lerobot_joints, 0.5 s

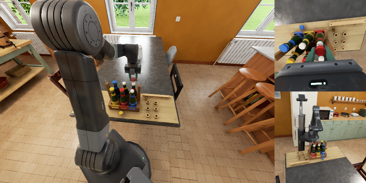R joints 58 30 81 0 68 -3, 263 -452 298, 0 0 -100, -82 -58 0, 34. Torso joints 484. Base. Head -49 48. Camera -118 -61 763, 44 -50 -74, -75 -66 0
{"j1.pos": 58.2, "j2.pos": 30.1, "j3.pos": 81.5, "j4.pos": -0.1, "j5.pos": 68.4, "j6.pos": -3.4, "grip.pos": 31, "t1.pos": 483.7, "forward.pos": 0.0, "left.pos": 0.0, "turn_left.pos": 0.0, "pan.pos": -48.9, "tilt.pos": 48.0}

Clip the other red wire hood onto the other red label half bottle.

{"j1.pos": 58.0, "j2.pos": 32.5, "j3.pos": 84.3, "j4.pos": -0.1, "j5.pos": 63.2, "j6.pos": -3.2, "grip.pos": 20, "t1.pos": 483.7, "forward.pos": -0.1, "left.pos": -0.1, "turn_left.pos": 0.0, "pan.pos": -48.7, "tilt.pos": 48.0}
